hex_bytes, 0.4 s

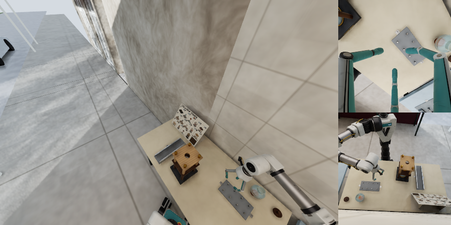R 432 879 207, 0 100 0, 82 0 -57, 63, tips 0 -38 200, 33 19 199, -33 19 199. Base. Camera 1148, 0 71 70, 100 1 0

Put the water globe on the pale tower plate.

A05BE29AE800800800A36800800800800800800800800800800800800
